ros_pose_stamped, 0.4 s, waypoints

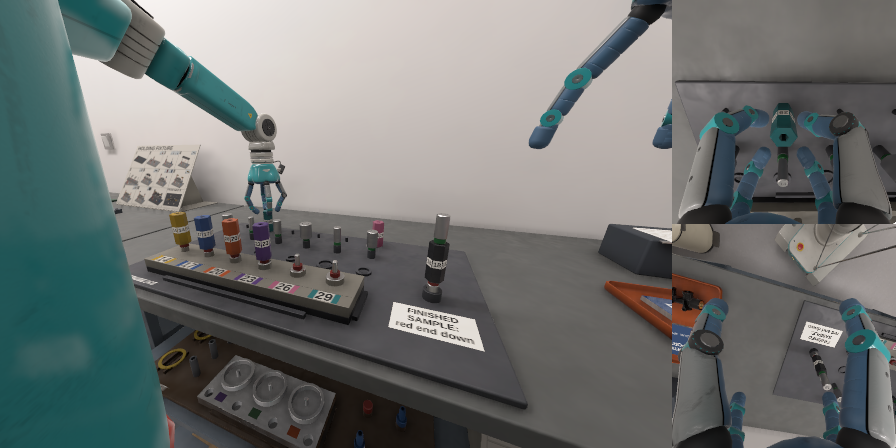R 417 45 1094, 0 0 -100, 0 100 0, 126, tips 0 -73 123, 72 0 123, 0 72 123, -72 0 123. L 389 679 927, 1 -1 -100, 97 -25 1, 42, tips 0 27 123, 28 0 123, 0 -28 123, -28 0 123. Base. Head 50 18. Camera 137 71 1079, 61 73 -30, 77 -64 0
right_pose: {position: {x: 0.4165, y: 0.0450, z: 1.0943}, orientation: {x: 0.000, y: -1.000, z: 0.000, w: 0.001}}
right_gripper: {position: 0.1261}
right_thumb: {thumb_x: 0.0000, thumb_y: -0.0726, thumb_z: 0.1232}
right_index: {index_x: 0.0724, index_y: 0.0000, index_z: 0.1233}
right_middle: {middle_x: 0.0000, middle_y: 0.0724, middle_z: 0.1233}
right_ring: {ring_x: -0.0724, ring_y: 0.0000, ring_z: 0.1233}
left_pose: {position: {x: 0.3889, y: 0.6789, z: 0.9268}, orientation: {x: 0.792, y: 0.610, z: 0.000, w: 0.007}}
left_gripper: {position: 0.0419}
left_thumb: {thumb_x: 0.0000, thumb_y: 0.0268, thumb_z: 0.1233}
left_index: {index_x: 0.0283, index_y: 0.0000, index_z: 0.1230}
left_middle: {middle_x: 0.0000, middle_y: -0.0285, middle_z: 0.1228}
left_ring: {ring_x: -0.0283, ring_y: 0.0000, ring_z: 0.1231}
base: {forward: 0.0000, left: 0.0000, turn_left: 0.000}
head: {pan: 0.872, tilt: 0.306}

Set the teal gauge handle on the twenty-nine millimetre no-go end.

right_pose: {position: {x: 0.4168, y: 0.0451, z: 1.0941}, orientation: {x: 0.000, y: -1.000, z: 0.000, w: 0.000}}
left_pose: {position: {x: 0.3882, y: 0.6795, z: 0.9094}, orientation: {x: 0.795, y: 0.607, z: -0.001, w: 0.006}}
left_gripper: {position: 0.0230}
left_thumb: {thumb_x: 0.0000, thumb_y: 0.0160, thumb_z: 0.1233}
left_index: {index_x: 0.0172, index_y: 0.0000, index_z: 0.1230}
left_middle: {middle_x: 0.0000, middle_y: -0.0183, middle_z: 0.1229}
left_ring: {ring_x: -0.0168, ring_y: 0.0000, ring_z: 0.1232}
